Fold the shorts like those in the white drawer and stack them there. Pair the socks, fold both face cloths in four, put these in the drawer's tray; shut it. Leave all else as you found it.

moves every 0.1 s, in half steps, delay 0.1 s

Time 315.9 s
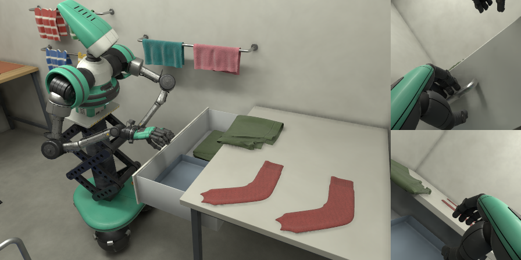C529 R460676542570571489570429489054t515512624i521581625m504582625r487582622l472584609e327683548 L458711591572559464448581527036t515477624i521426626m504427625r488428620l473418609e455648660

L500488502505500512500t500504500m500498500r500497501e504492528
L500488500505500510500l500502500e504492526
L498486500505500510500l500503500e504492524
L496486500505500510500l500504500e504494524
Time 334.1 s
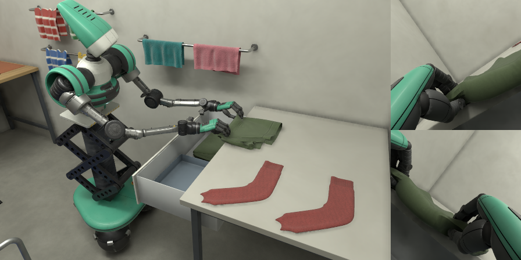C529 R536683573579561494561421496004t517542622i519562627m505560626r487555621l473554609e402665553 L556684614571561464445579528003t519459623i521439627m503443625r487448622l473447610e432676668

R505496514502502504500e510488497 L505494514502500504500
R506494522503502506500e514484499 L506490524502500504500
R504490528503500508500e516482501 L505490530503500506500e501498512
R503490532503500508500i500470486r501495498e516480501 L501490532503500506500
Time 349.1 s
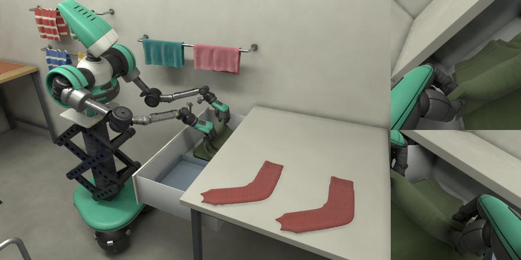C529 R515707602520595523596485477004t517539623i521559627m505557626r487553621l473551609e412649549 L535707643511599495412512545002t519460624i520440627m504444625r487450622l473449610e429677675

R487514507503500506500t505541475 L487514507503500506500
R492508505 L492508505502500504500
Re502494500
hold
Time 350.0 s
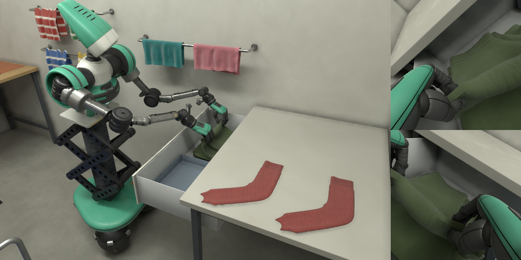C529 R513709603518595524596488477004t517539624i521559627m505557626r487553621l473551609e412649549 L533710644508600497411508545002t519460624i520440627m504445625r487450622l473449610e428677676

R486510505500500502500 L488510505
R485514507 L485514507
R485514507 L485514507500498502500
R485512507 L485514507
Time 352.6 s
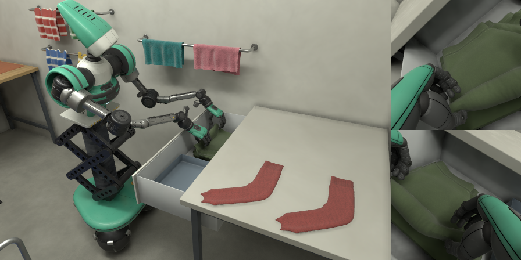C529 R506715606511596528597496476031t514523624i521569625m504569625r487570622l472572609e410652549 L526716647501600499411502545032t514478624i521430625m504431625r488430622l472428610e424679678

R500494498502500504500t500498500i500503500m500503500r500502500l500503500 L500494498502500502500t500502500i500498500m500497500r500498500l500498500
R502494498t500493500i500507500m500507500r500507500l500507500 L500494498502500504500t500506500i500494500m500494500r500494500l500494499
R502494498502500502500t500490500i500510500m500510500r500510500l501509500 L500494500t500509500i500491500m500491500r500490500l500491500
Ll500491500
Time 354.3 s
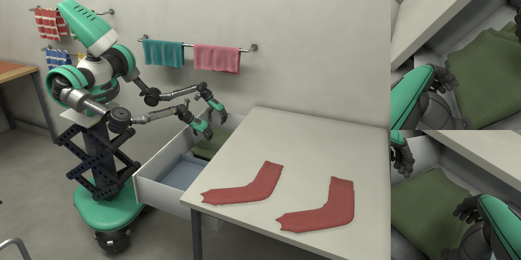C529 R506703606508595529597499476062t515508624i521585625m504585625r487585622l472588610e412647545 L526704646498600501411498545061t515491624i521415625m504415625r488414622l473413610e429677678

R498460496495500490500l500498500 L497458494495502488500
R497460494493500487500t500503500i500498500m500497500r500498500l500497500 L496460494493500485500t500498500i500502500m500502500r500502500l500502500
R495460492492498483500t500507500i500496500m500498500 L493462493491500485500t500493500i500504500
R495462492492498483500t500502500i500498500m500498500r500498500l500499500e496486476 L495462490491500485500t500498500i500502500m500502500r500502500
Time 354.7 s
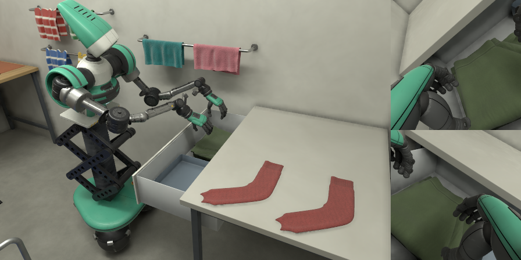C529 R505694604516596525597490476058t515511624i521583625m504583625r487584622l472585609e411645540 L526694645506600497411507545058t515490624i521417625m504417625r488416622l473415610e427678679

R497468492493500487500 L497468490493500487500t500494500i500504500m500502500r500501500l500501500
R497476494495500490500 L497476492495500490500t500502500i500500501m500501500
R498488496 Lt500502500
L500496498498500498500i500498500
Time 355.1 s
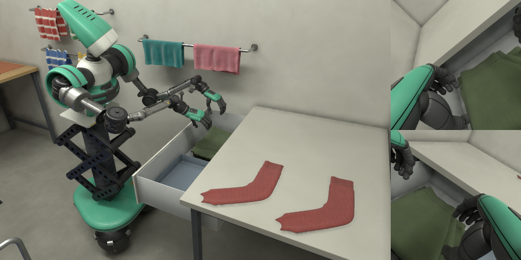C529 R505688603524595521596481477054t515513624i521582625m504582625r487583622l472585609e410643537 L526689643515599493412516545051t515485624i521420625m504418625r488417622l473416610e425679679

L500500500
R500500500
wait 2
R500500500 L500500500
hold
R500500500 L500500500
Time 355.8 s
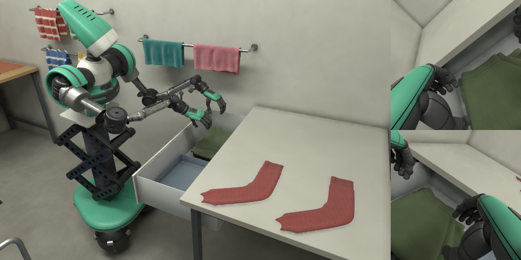C529 R505688603524595521596481478054t515512624i521582625m504582625r487583622l472585609e410643537 L526688643515599492412517545055t515488624i521418625m504418625r488417622l473416610e424679679

hold
R500500500
hold
R493494493496502498500t500505500i500494500m500494500r500494500l500494500 L502496496
R482482479492502495500t500511500i500489500m500489500r500489500l500489500 L503492490
R469468463485502493500t500511500i500488500m500488500r500488500l500488500 L504484480
R458460449481504492500t500510500i500488500m500488500r500487500l500488500 L506478473
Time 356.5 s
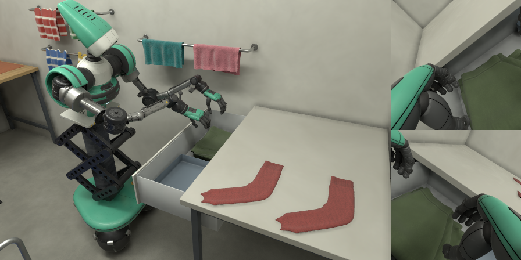C529 R504686601526595518595478478044t515517624i521576625m504576625r487577622l472579609e410642535 L526688642515599492412517545055t515488624i521418625m504418625r488417622l473416610e425679678

R449458444477504490500t500509500i500489500m500488500r500487500l500488500e477476446 L507476469
R443462445477504490500t500509500i500488500m500488500r500488500l500488500e475474446 L509478467
R439472447477506490500t500503500i500495500m500495500r500494500l500494500e470482450 L509480467
R437482449479506488500t500503500i500495500m500494500r500494499l500494500e466492457 L507482465
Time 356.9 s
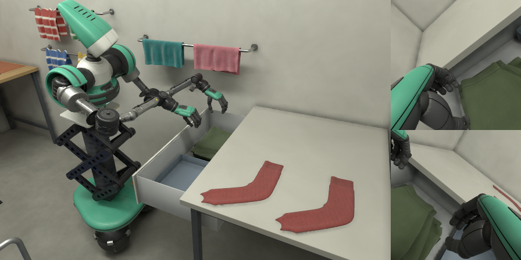C529 R493678589533594502592468479017t515529624i521561625m504561626r487561622l472563609e405638524 L528683636515599492412517545055t515488624i521418625m504418625r488417622l473416610e429678675

R430492452483508485500t500503500i500495500m500495500r500494500l500494500e458498455 L505484465
R420500451489510485500t500504500i500495500m500494500r500494500e450506452 L505484465502498500500
R410504454493510485500t500505500i500494500m500494500r500496500l501495500e442510453 L505484463502498502500
R402508454494510482500t500505500i500495500e436512455 L505488461
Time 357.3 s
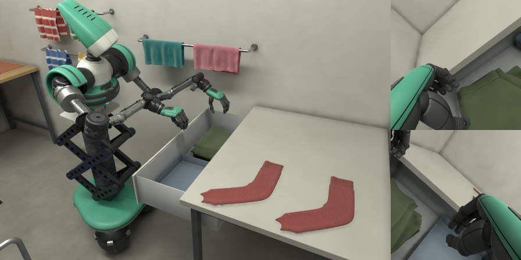C529 R479676578542590489587456478007t515533624i521555626m504554626r487553622l472556609e396638514 L529680628515599493412517544055t515488624i521418625m504418625r488417622l473416610e432675671

R400506456494510482500t500505500e434512459 L507486461500498502500e521484490
R400508460494510482500t500505500e437514465 L505490463502498504500e524482496
R409510466494510482500t500505500e442514475 L505490463
R419512469494512482500t500505499i500497499m500499499e450514482 L503490462500498502500
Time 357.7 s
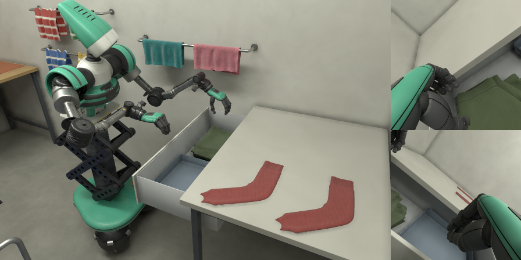C529 R458677568553583482579444475000t515539625i521551626m504550626r487551622l473553609e382640505 L530678620513599494411514544055t515488624i521418625m504418625r488417622l473416610e437672667

R437516471494512482500t501514495i499492497m500497498 L501488462500498502500e514484481
R458520474492510483500t502515494i499491496m501496498 L501490462502498502500e519482492
R472534478492508481500t501511496i499493497m500498499 L503492464502498502500i500501500r500501500e522480494
R482554481492508481500t501504499i499496499m500500499 L501494462502498504500e519482490
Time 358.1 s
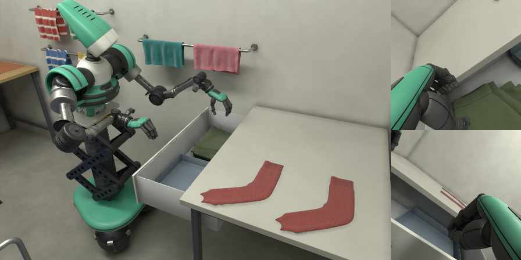C529 R445680562562574474569433471000t515543624i521550626m504549625r487551622l473553609e373643502 L531675612511599495410512543055t515488624i521418625m504418625r488417622l473416610e440669664

R487576485490506481500t500501499i500498499m500501500e490548521 L497492462501496506500t500497500r500502500l500502500e517480485
R489596489490506481500m501500500e483564532 L495490462503494506500t501490500i500505500m500503500e517480483
R489596493492506481500m500499500e483566536 L495492466503494506500t500496500i500502500m500501500r500502500e517480485
R494582497493504485500m500499500e481560536 L496496472502494504500t501488498i500507499m500504499e515482491
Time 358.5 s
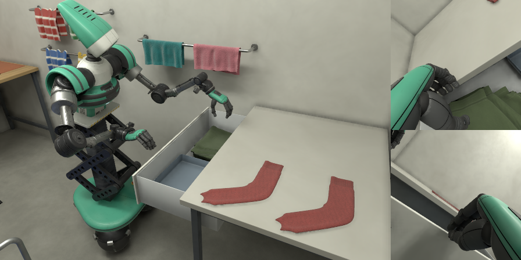C529 R443695558570562466556422473000t514542624i522551626m504550625r487551622l473553609e370653506 L531674604507600497409508540051t515485624i521420625m504419625r488419622l473418610e444664661

R498554500495502490500e482542526 L496498482500496502500t500504500i500499500m500501500e510488495
R498524502e489520513
hold
hold
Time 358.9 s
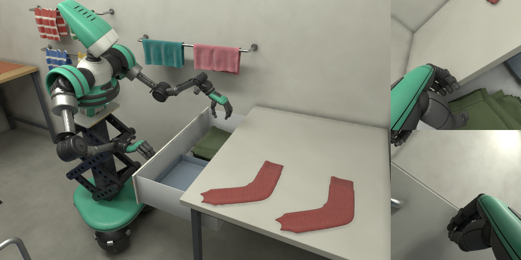C529 R442707557574555462549416475000t514541624i522551625m504549625r487551622l473553609e367662512 L530674599505600498407506537046t515483624i521422625m504421625r488420622l473418610e446662660

L500498500
R502500498t501503500i499497499
R508500495
R511500493t501503499
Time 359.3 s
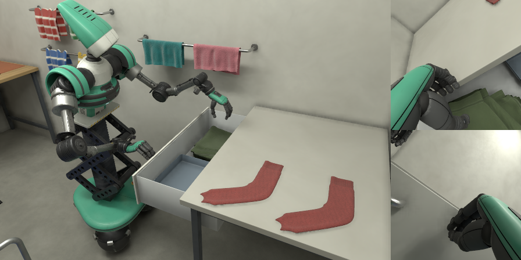C529 R442707557574555462549417475000t515541624i522551625m504549625r487551622l473553609e367662512 L530673599505600498408506538050t515486624i521421625m504421625r488420622l473418610e446662660

R511500493
R511500493
R511500493
R511502493
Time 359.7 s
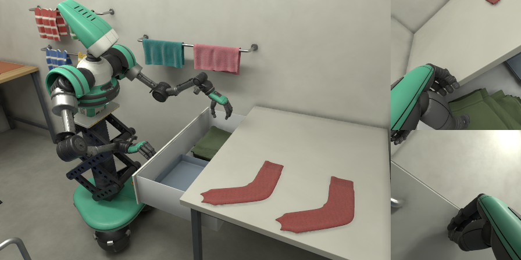C529 R445707556574555462549417475000t515541624i521551626m504550625r487551622l473553609e367662512 L530673599505600498408506538050t515486624i521421625m504421625r488420622l473418610e446662660

R512502495
R510500497
hold
Ri500499500
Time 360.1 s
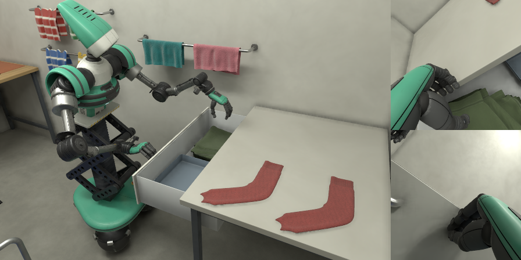C529 R447707555574555462549417475000t515541624i521550625m504549625r487551622l473553609e368661512 L530673599505600498408506538050t515486624i521421625m504421625r488420622l473418610e446662660

Rt501503499
hold
R508500495
R517500490498500498500
R531502483t501504499i500501500
R546504476t501504498
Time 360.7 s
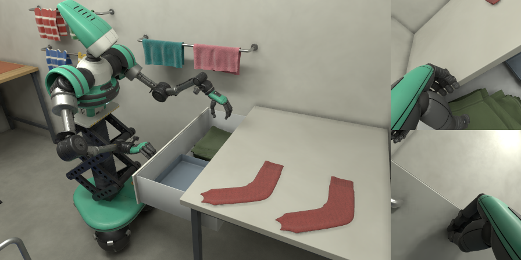C529 R447707554575555462549416475000t514539624i521547624m504547624r487551622l473553609e368661512 L529673599506600498408506538050t515486624i521421625m504421625r488420622l473418610e446662660

R560506469t501505498i501504501e522490500
R563508466e524488500
R562508469500500500500
R560508469t500505499
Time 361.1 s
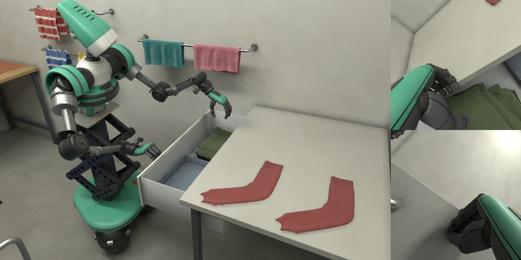C529 R455707551575554461548416475000t514538624i521546623m504545623r487550621l473553609e371660512 L529673600506600498408506538050t515486624i521421625m504421625r488420622l473418610e446662660

R558506469498500500500t500504499
R560506469i501504502
R560508469500500500500
R562508469i501505502e525492506
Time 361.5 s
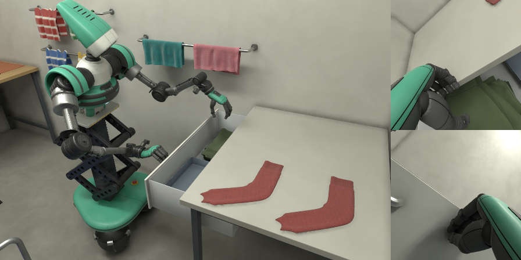C529 R464707546575553461547415476000t514537624i521546623m504545623r487550621l473553609e373659512 L529673600506600498408506538050t515486624i521421625m504421625r488420622l473418610e446662660

R560508469500498500500
R560508469
R558508471500500500500
R560506469t500504498
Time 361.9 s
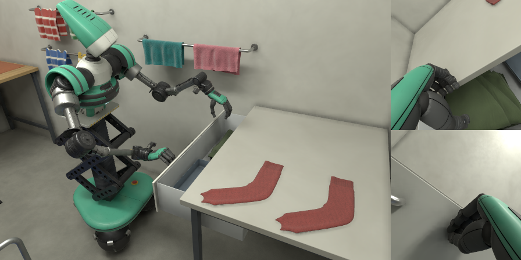C529 R474708541576552461547415477000t514537624i521546623m504545623r487550621l473553609e378658514 L529673600506600498408506538050t515486624i521421625m504421625r488420622l473418610e446662660

R560508469500500500500
R560508469i501506502
R560508469498500500500e529494514
R560506469t500504499r500501501e531494515
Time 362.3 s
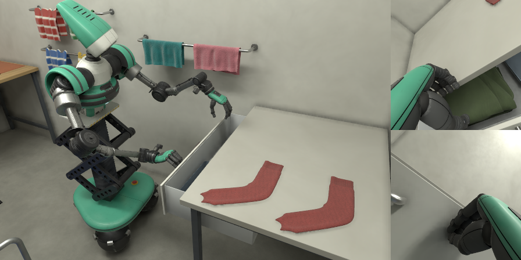C529 R482708537576551461546414477000t514537623i521546623m504545623r487550621l473553609e380659516 L529673600506600498408506538050t515486624i521421625m504421625r488420622l473418610e446662660

R560508469e527496516
R558508469500498500500t500503499e526498520
R558508469e528498522
R558508469500500500500
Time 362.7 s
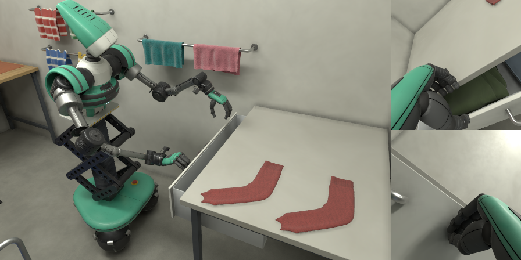C529 R491708532577550460545414478000t514537623i521546623m504545623r488549621l473553609e386658519 L529673600506600498408506538050t515486624i521421625m504421625r488420622l473418610e446662660

R558508469
R558508469
R554508471
R546508474
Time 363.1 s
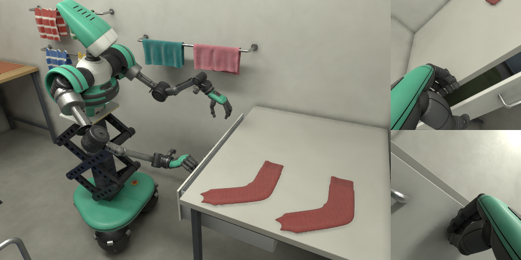C529 R501708528577549460544413478000t514537623i521546623m504545623r488549621l473553609e390658523 L529673600506600498408506538050t515486624i521421625m504421625r488420622l473418610e446662660

R534506479500500500500i501507502
hold
hold
hold
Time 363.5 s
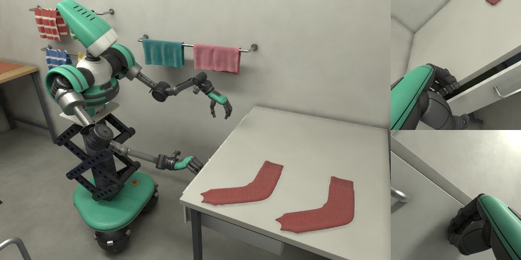C529 R506708525578549460544413478000t514537623i521546623m504545623r488549621l473553609e393658526 L529673600506600498408506538050t515486624i521421625m504421625r488420622l473418610e446662660

R515506491
R519508488
R521508486
R523510486
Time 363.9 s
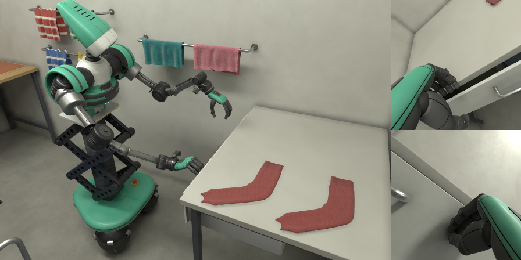C529 R506709525578548460543413478000t514537623i521547623m504545623r488549621l473553609e393659527 L529673600506600498408506538050t515486624i521421625m504421625r488420622l473418610e446662660

R523512486
R523512484500498500500
R523512484
R523510484
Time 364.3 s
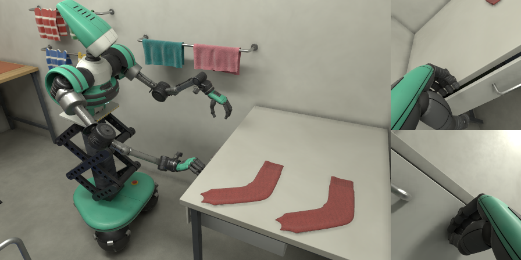C529 R508709524578548460543412479000t514537623i521547623m504545623r488549621l473553609e395659529 L529673600506600498408506538050t515486624i521421625m504421625r488420622l473418610e446662660

R523512486i501505503
R523510486
R521512486502500500500
R521510484
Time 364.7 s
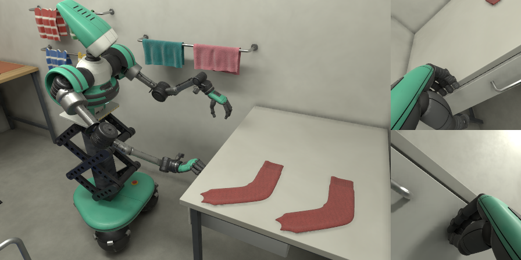C529 R511710523578548460543412479000t514537623i521546623m504545623r488549621l473553609e396660532 L529673600506600498408506538050t515486624i521421625m504421625r488420622l473418610e446662660

R519510486
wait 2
Ri502507502
Rt500503499
R501506494500500502500
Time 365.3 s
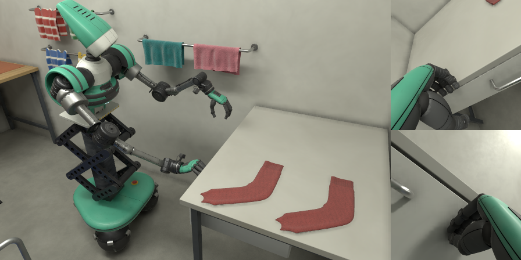C529 R512711522579547460542412478000t514537623i521546623m504545623r488549621l473553609e398660534 L529673600506600498408506538050t515486624i521421625m504421625r488420622l473418610e446662660

R482502504502500504500
R459494514503500506500i501505502r500501500e469486442
R436486526503500510500t500508497i499497499m500499499e458482429
R430478524505500514500t500507497i499496499m500500499r500501500l500501500e452476428
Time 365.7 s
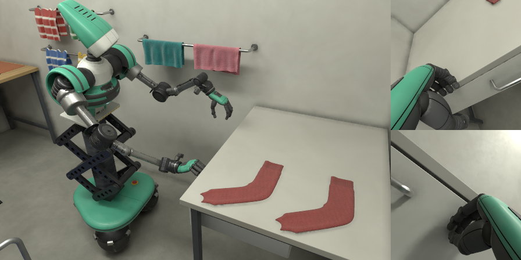C529 R508711523577550461544413477000t514539623i523552625m504549625r487551622l473553609e394659528 L530674599505600498407506538050t515486624i521421625m504421625r488420622l473418610e447662660

R439468515510498519500t499500500i499501500m500503500r500503500l499504500
R448460504512496525500t499490502i500509501m500510501r500509500l500505500
R454452498512496527500t499487502i500512501m500510501r500509500l498509500
R455448494512496525500t500490502i500510501m500509501r500508500l500508500
